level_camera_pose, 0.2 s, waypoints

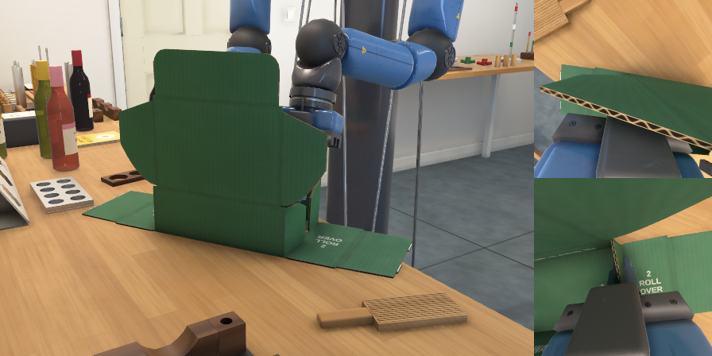R -169 351 898, -19 89 -41, -90 0 43, 6. L 47 270 779, -15 94 -31, -91 0 42, 0. Base. Camera 371, 0 30 95, 100 0 0
R458588474481589459410500543006 L512568445485594469409500542000 B500500500

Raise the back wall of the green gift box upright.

R457590474480589459410500544000 L521567442487596473410500543000
